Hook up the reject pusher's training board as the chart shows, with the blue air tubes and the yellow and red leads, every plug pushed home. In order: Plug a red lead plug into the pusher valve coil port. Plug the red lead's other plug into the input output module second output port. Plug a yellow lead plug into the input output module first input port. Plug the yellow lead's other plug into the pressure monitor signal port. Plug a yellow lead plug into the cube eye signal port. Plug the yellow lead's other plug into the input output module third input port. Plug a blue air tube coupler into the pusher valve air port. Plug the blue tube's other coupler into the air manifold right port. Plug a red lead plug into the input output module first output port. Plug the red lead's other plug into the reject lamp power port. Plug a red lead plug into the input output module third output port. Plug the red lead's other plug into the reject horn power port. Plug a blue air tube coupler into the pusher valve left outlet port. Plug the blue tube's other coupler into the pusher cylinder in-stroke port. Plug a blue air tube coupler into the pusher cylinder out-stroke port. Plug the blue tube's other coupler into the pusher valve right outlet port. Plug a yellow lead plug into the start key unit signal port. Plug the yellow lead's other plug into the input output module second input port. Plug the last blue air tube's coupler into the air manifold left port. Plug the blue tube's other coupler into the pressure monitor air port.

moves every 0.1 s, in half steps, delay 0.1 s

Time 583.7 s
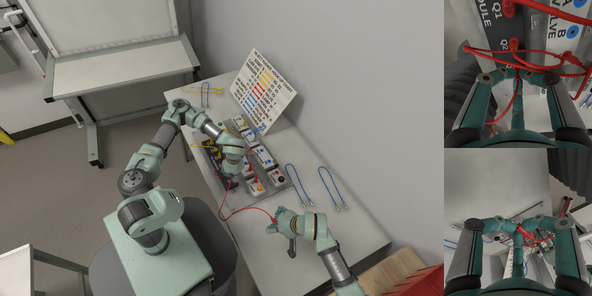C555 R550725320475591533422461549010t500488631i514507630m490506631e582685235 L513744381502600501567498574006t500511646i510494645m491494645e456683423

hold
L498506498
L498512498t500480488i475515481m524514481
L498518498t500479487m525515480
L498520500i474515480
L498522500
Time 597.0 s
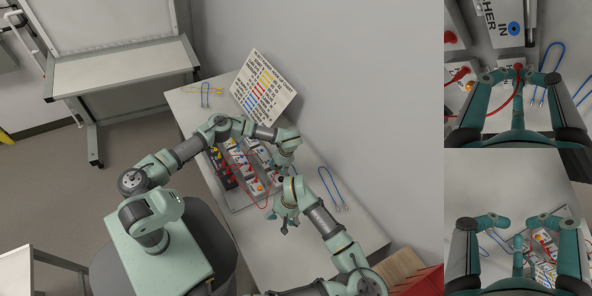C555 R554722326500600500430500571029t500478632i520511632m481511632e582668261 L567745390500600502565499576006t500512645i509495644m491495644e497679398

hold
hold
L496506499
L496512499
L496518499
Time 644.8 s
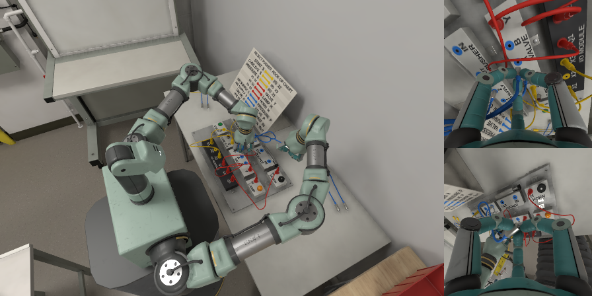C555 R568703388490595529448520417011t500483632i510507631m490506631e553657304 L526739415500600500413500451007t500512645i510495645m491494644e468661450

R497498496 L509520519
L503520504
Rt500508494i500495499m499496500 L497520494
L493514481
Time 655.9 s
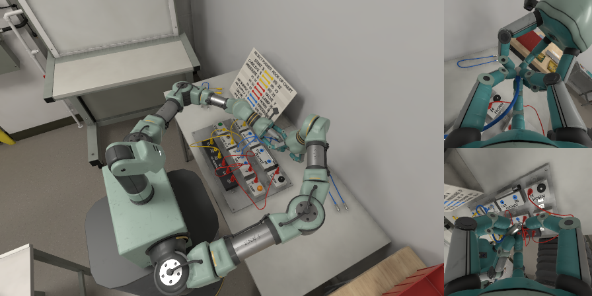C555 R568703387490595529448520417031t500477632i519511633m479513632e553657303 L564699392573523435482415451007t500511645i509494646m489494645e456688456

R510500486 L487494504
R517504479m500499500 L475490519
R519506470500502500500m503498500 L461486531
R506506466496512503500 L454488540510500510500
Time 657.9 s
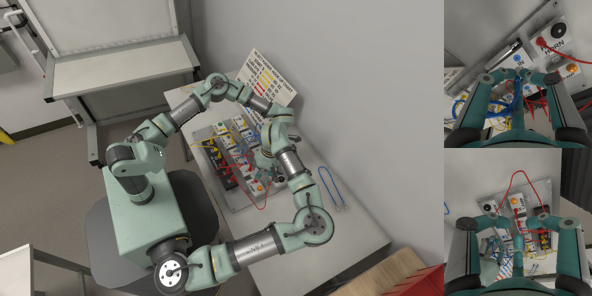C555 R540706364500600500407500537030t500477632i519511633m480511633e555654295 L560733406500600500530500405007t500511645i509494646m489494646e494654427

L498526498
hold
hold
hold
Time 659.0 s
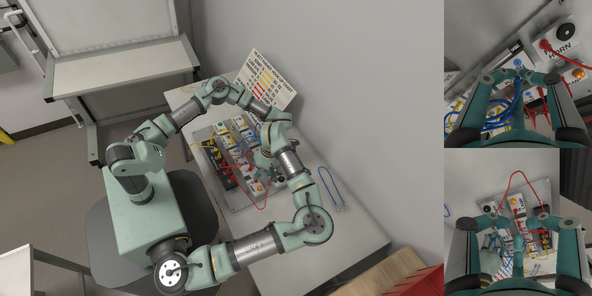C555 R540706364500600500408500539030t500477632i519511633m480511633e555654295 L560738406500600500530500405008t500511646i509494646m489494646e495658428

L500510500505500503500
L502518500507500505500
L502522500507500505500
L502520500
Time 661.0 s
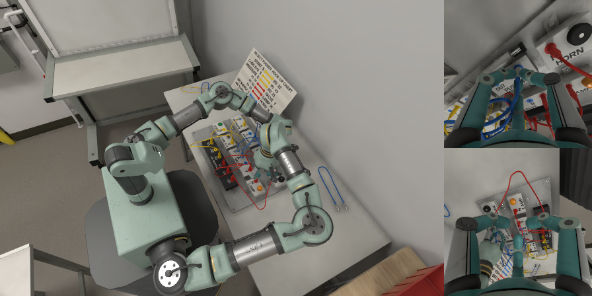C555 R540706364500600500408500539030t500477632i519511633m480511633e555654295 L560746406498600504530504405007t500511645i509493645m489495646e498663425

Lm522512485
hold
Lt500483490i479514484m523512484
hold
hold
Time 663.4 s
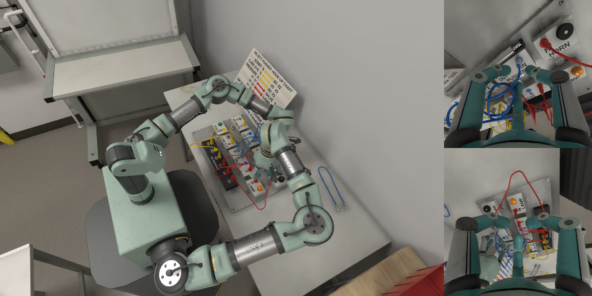C555 R540706364499600500408500539030t500477632i519511633m480511633e555654295 L560733407500600501530501405029t500523647i520489646m481489647e495656427

L497376496
L498398498
L497420496
L498450498
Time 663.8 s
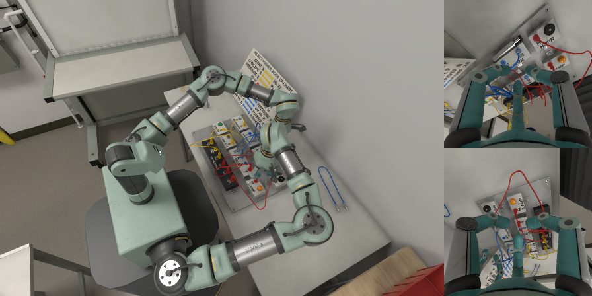C555 R540706364500600500408500539030t500477632i519511633m480511633e555654295 L560713407500600500530500405029t500523647i520489646m481489647e492645426

L500472498
L498488498
hold
hold
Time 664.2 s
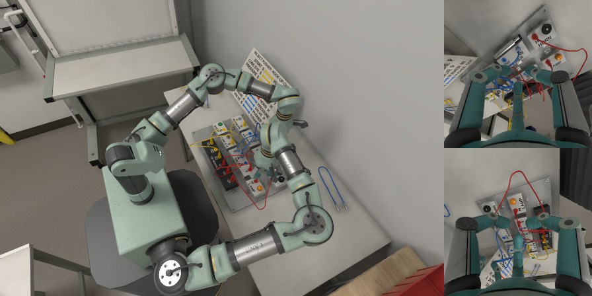C555 R540706364499600500408500539030t500477632i519511633m480511633e555654295 L560709407500600500530500405029t500523647i520489646m481489647e491642424

hold
L498482498
L498464498
L498434498
R498496498500502498500 L495408497
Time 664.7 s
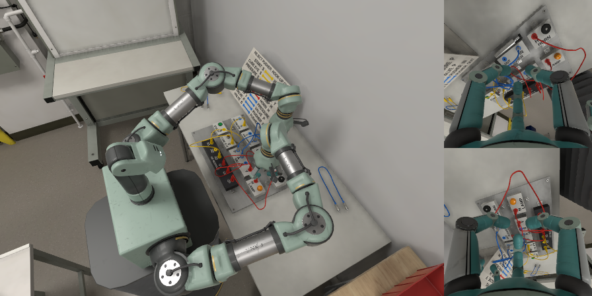C555 R540706364499600500408500539030t500477632i519511633m480511633e555654295 L560706407500600500530500405029t500523647i520489646m481489647e491641424

R493488495500508498500 L487380494
R486480492500520500500 L474368490
R471478485502542500500e503508495 L444398479
R458482477500566500500e505516495 L414448470
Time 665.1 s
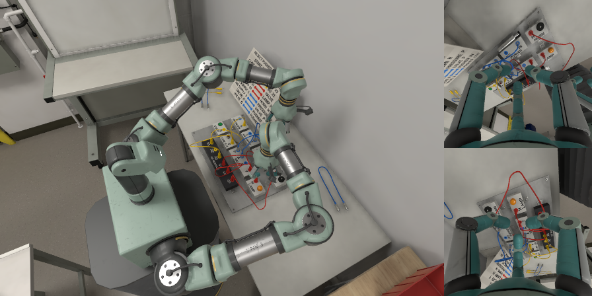C555 R539705363500600500410500545030t500477632i519511633m480511633e554653296 L558687406500600500530500405029t500523647i520489646m481489647e489632420

R449494472500582500500e508528497 L390504464
R447504473500588500500 L384540463
R449518474500586500500 L388560462
R453528474500580500500 L397568465e456518552
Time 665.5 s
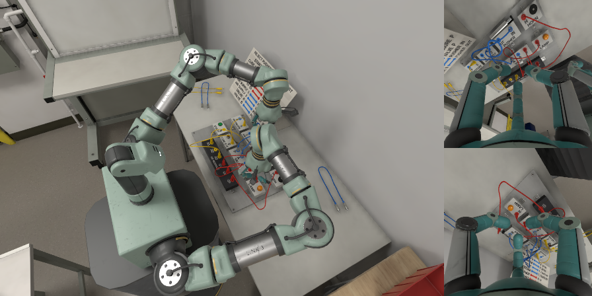C555 R531704359500600500439500579030t500477632i519511633m480511633e555656295 L541687401500600500530500405029t500523647i520489646m481489647e477626427

R461538476500568500500 L413562468
R468542481500552502500 L433552475
R480540487500534500500 L457534483
R486534492500520500500 L476520490
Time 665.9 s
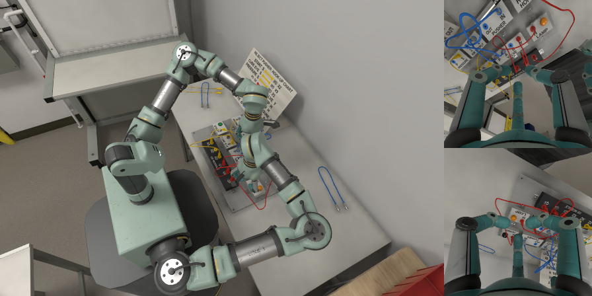C555 R525710356500600500472500596030t500477632i519511633m480511633e557664295 L527697396500600500530500405029t500523647i520489646m481489647e470628435

R493520495
hold
hold
hold
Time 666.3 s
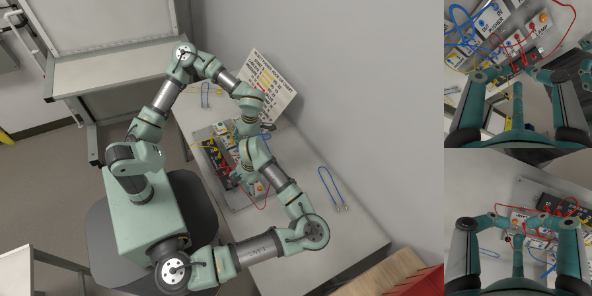C555 R524714355500600500478500598030t500477632i519511633m480511633e557668296 L525699395500600500530500405029t500523647i520489646m481489647e469630437

hold
B501506502
B501517507
L496498503 B502530513
B503541518
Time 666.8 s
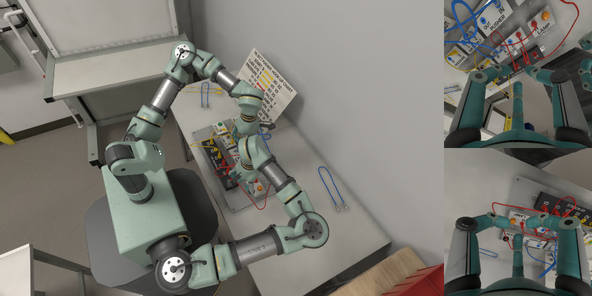C555 R523714359500600501477499597030t500477632i519511633m480511633e556668299 L524699399500600501531501405029t500523647i520489646m481489647e467630440

B504551523
B503558526
B503562527
B504563527
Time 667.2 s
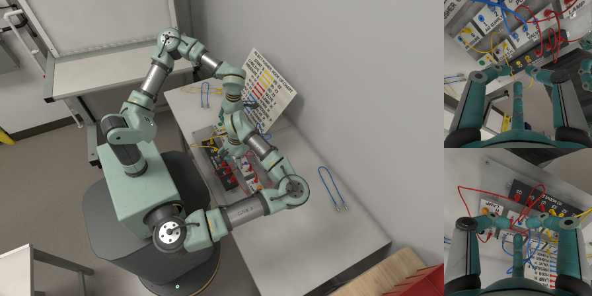C555 R511714386500600500470500595030t500477632i519511633m480511633e550668325 L510700427500600500538500407029t500523647i520489646m481489647e452630460

B504561527
B503557525
B503550522
B503541518
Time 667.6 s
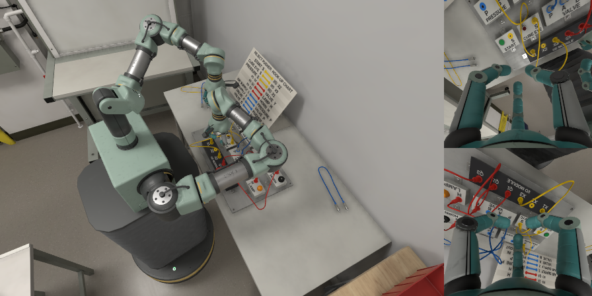C555 R497714415500600500463500593030t500477632i519511633m480511633e540668357 L492700455500600499544499410029t500523647i520489646m481489647e433630484

B502530513
B501517508
B501508504
R503498491 B503510504
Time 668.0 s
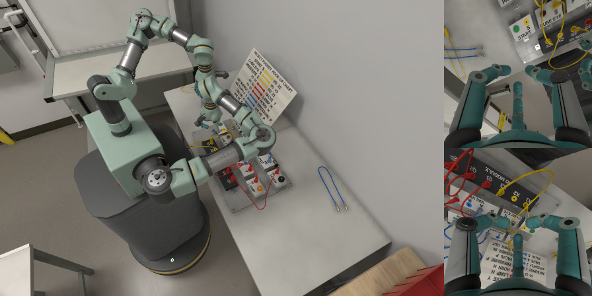C555 R490714427501600500460501592030t500477632i519511633m480511633e534668373 L483699467500600499548499412029t500523647i520489646m481489647e422630496

B506521508
B509534514
B511545519
B513554522
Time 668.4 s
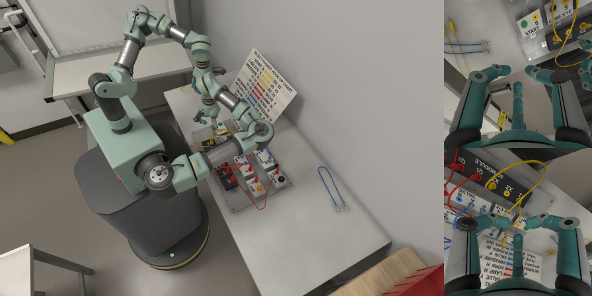C555 R486714437500600501458499591030t500477632i519511633m480511633e531668384 L479699476500600501550501413029t500523647i520489646m481489647e416630504

B514560525
B515562526
B515561525
B514558524
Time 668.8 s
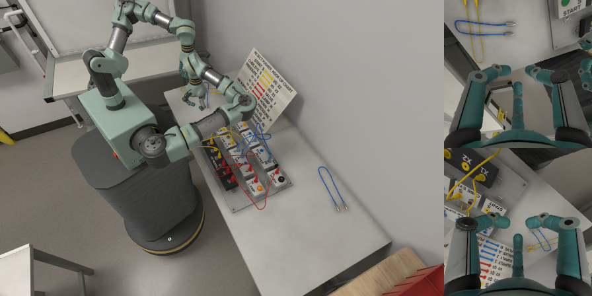C555 R471714467500600500451500587030t500477632i519511633m480511633e521668415 L461699506500600500556500417029t500523647i520489646m481489647e398630527

B513553522
B511546519
B509536515
B505524510
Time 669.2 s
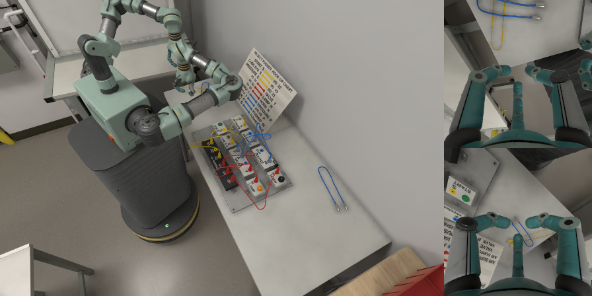C555 R457714491501600500446501584030t500477632i519511633m480511633e510668443 L444700529500600499561499421029t500523647i520489646m481489647e380630546

B502511505
hold
hold
hold
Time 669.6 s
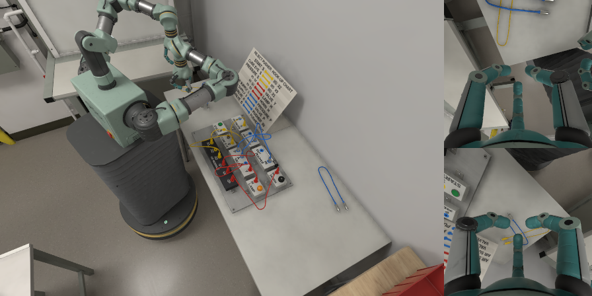C555 R454714494500600500445500583030t500477632i519511633m480511633e506668450 L441699532500600500562500422029t500523647i520489646m481489647e374629552

hold
hold
hold
hold
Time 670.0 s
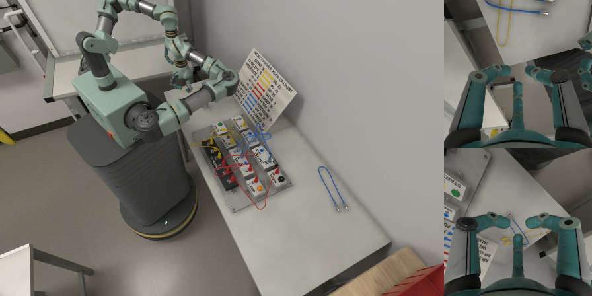C555 R454714495500600500445500583030t500477632i519511633m480511633e506668450 L441700533500600500562500422029t500523647i520489646m481489647e374630552

hold
R511504502
R523514516
R545530535
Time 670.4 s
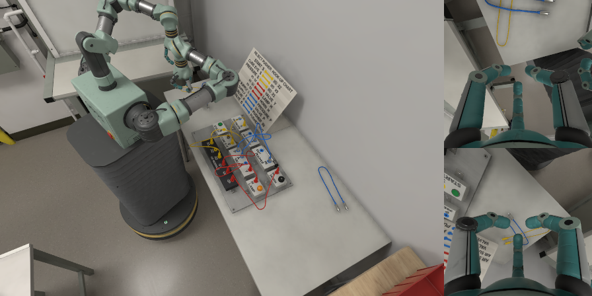C555 R455714495500600500445500583030t500477632i519511633m480511633e506668450 L441699533500600500562500421029t500523647i520489646m481489647e374630552

R564544552
R575552560
R577554562 L500498498
R568548551
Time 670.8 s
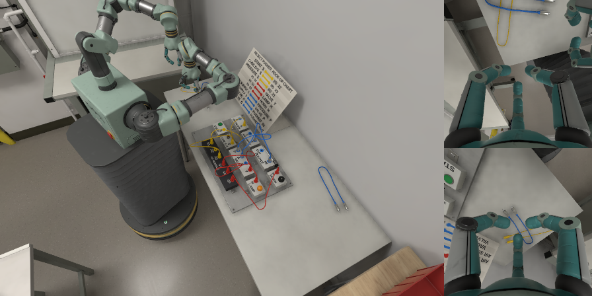C555 R465722504500600500445500584030t500477632i519511633m480511633e507671449 L441699533500600500562500421029t500523647i520489646m481489647e374630552

R553536540
R533522525502500500500
hold
R505502503
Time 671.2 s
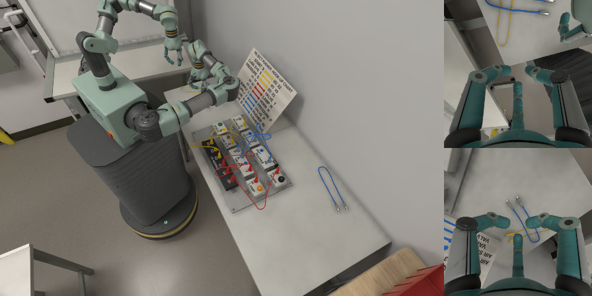C555 R473728511500600500445500583030t500477632i519511633m480511633e507674449 L441699533500600500562500421029t500523647i520489646m481489647e374630552

hold
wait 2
R500510498
R500528498500498500500
R500558498
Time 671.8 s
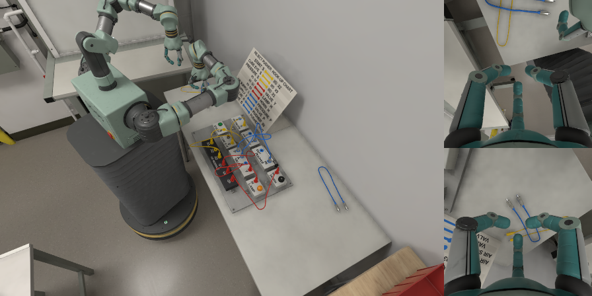C555 R474729511500600500445500583030t500477632i519511633m480511633e507675449 L441699533500600500562500421029t500523647i520489646m481489647e374630552

R500584498500496500500
R500604498
R502614500
R500610498500498500500
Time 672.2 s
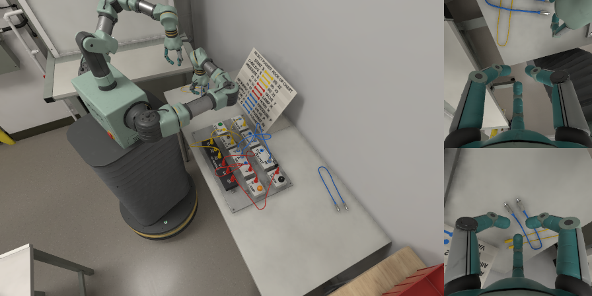C555 R474741511500600500444500583030t500477632i519511633m480511633e507683449 L441699533500600500562500421029t500523647i520489646m481489647e374630552

R500600498
R500582498
R500566498
R500548498502500500500
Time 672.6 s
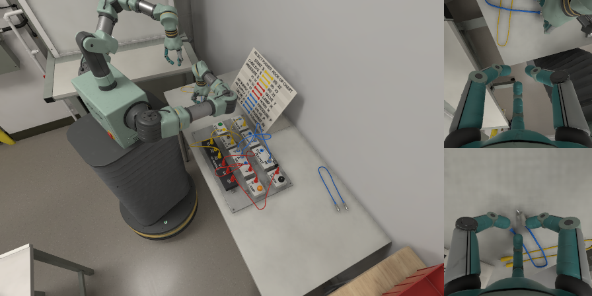C555 R474758511500600499443500582030t500477632i519511633m480511633e505695449 L441699533500600500562500421029t500523647i520489646m481489647e374630552

R499534496
R500518498
R500506498
hold
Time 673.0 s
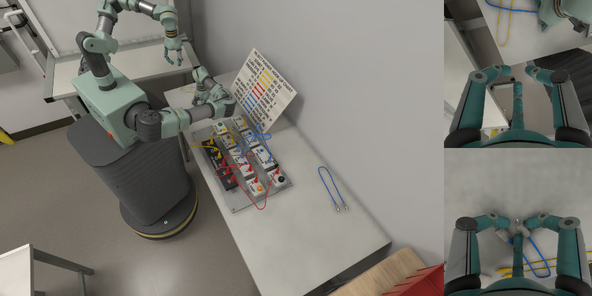C555 R474765511500600500443500582029t500477632i519511632m481511632e504699448 L441699533500600500562500421029t500523647i520489646m481489647e374630552

Rt500503501i497498501m503498501
Rt500504501i496498501m504498501
hold
Rt500503500i496498500m504498500
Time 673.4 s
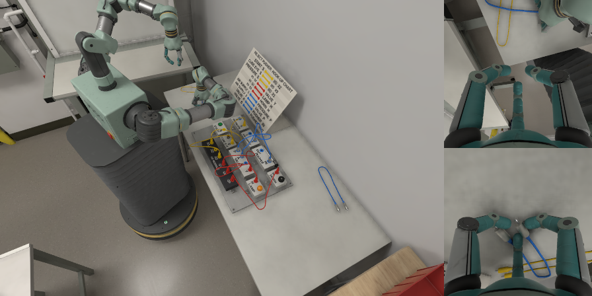C555 R474765512500600501443499582024t500480632i517510632m483510632e504699448 L441699533500600500562500421029t500523647i520489646m481489647e374630552

Rt500503500i496498500m504498500
Rt500503500i500501500m499500500
Rt500503501
Rt500500499i498499499m502499499
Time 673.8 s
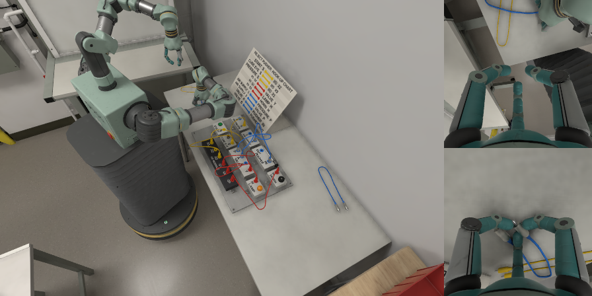C555 R474765512500600500443500582018t500483632i515508632m486508632e504699448 L441699533500600500562500421029t500523647i520489646m481489647e374630552

Rt500502499i493496497m507496497
Rt500504497i490493494m511494494
Rt500506497i490494494m510495494
Ri490494494m508498496
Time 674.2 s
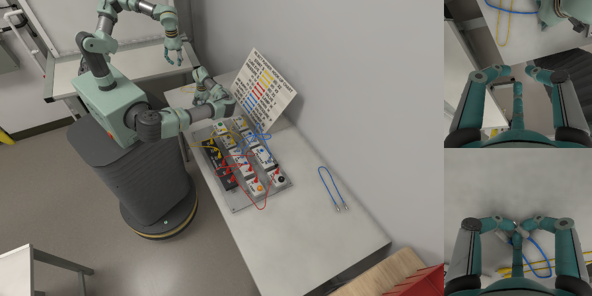C555 R474765512500600500443500582014t500485631i514508631m488505630e504699448 L441699533500600500562500421029t500523647i520489646m481489647e374630552

Ri491494495m506501498
Rm506502498
Ri491493495
hold
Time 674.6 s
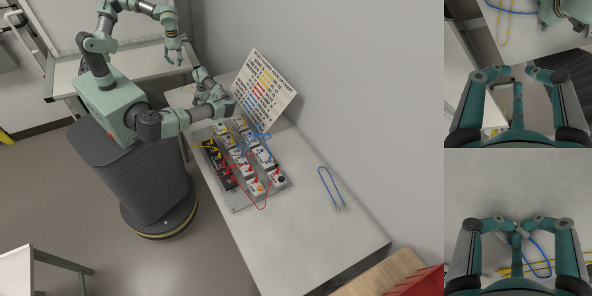C555 R474765511500600500443500582012t500486631i514508631m489503630e504699448 L441699533500600500562500421029t500523647i520489646m481489647e374630552

hold
R499496496m507502497
R499488496
R499480496
R500470498i490492493m507503498
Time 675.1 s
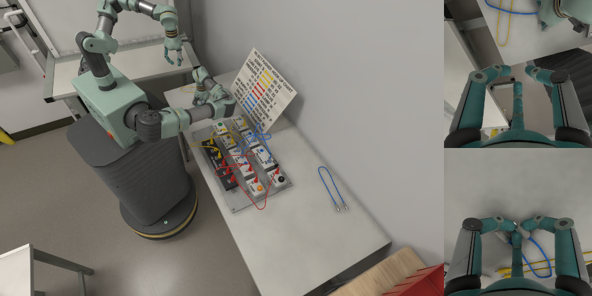C555 R474765511500600500443500582012t500486631i514508632m490504630e504699448 L441699533500600500562500421029t500523647i520489646m481489647e374630552

R502452500 L502498500495500497500
R503436504 L507500505489500494500
R511430514504496499500 L522506521471500483500
R517434528510494500500 L537512536451498472500
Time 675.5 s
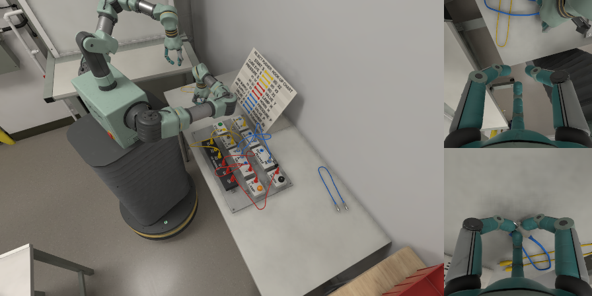C555 R474759512500600500443500582012t500486630i514508632m490505630e505695448 L442699533501600497562497422029t500523647i520489646m481489647e373631552

R523444539516490499500 L549520550435498462500
R525452542520486499500t500503498i490491492 L556528555426498458500
R525460542522484498500 L562534556426498456500
R527466542526482498500 L566540552426496456500
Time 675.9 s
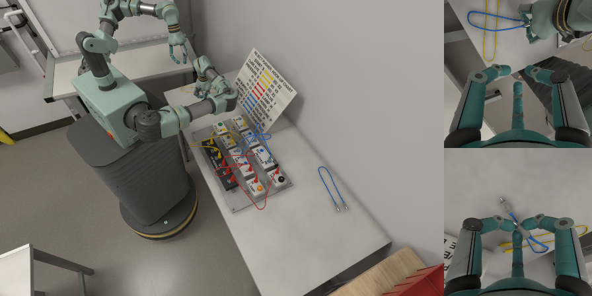C555 R477749517500600507439494579012t500486631i515508632m490505630e506689449 L449702539518592466559462429029t500523647i520489646m481489647e368646561

R529470540528482497500m506503498 L571550547428496458500
R529472542530482497500 L574560540428496459500
R529476540530482495500 L580576529435498462500
R527480540528482495500 L580590517441498465500
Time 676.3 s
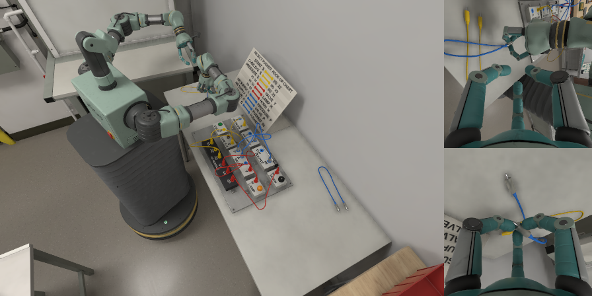C555 R482744525500598522431484571012t500486631i515507632m490505630e508689446 L462709547538563432546424454029t500523647i520489646m481489647e372669565

R522482533524486496500 L575600499459498475500
R516486524518490497500 L562600483475498484500
R508490513512494498500i489492491m505504498 L546584474
L529566471
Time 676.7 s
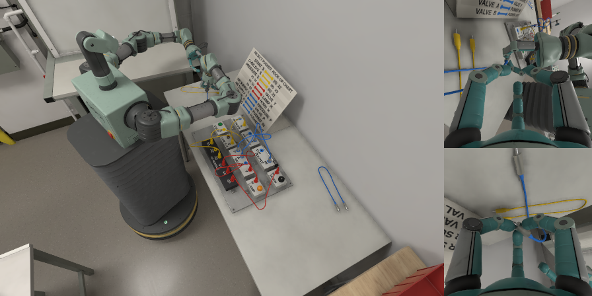C555 R486741532500594535425476561012t500486631i515507632m490505630e509690444 L475724549546536419533408478029t500523647i520489646m481489647e388690559

R500496500504498499500 L516540477
L508522485500500500500
hold
hold
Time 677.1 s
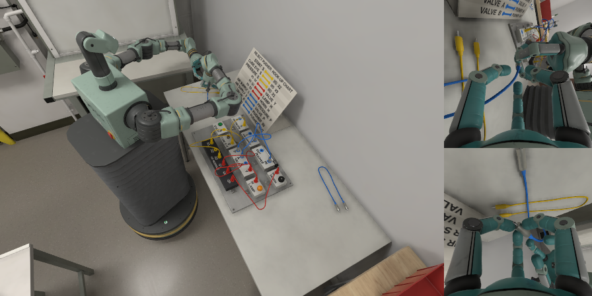C555 R487741533500592538424475560012t500486630i515507632m490505630e509691444 L479734545547534418531407480029t500523647i520489646m481489647e393696556

hold
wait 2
L495496495
Rm504504499
L495496493
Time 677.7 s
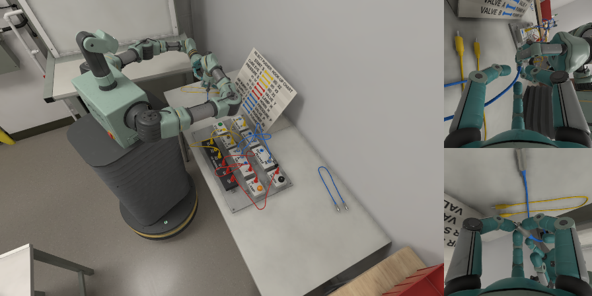C555 R487741533500592538424475559012t500486630i515507632m490505630e509691444 L479734545547534418531407480029t500523647i520489646m481489647e394696555

hold
Ri488492490
hold
L497496496
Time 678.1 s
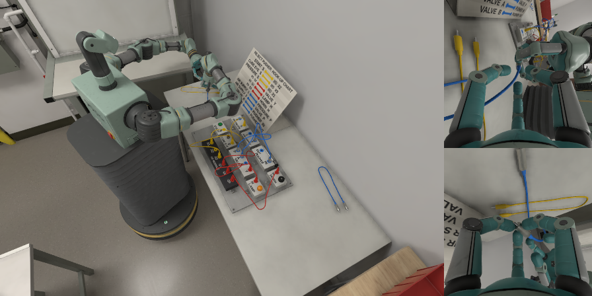C555 R487741533500592538424475560012t500486630i515507631m490505630e509691444 L479734545547533418532407480029t500523647i520489646m481489647e393696556

hold
L498500490500498498500
L501504480499492496500
L504508467499488492500
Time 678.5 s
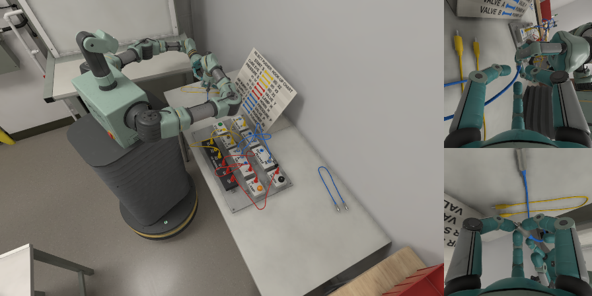C555 R487741533499592538424475559012t500486630i515507631m490505630e509691444 L479734544547533418531407480029t500523647i520489646m481489647e393697556

L513510457497488492500
L517510455497490494500e488518500
L518510460
L514504473
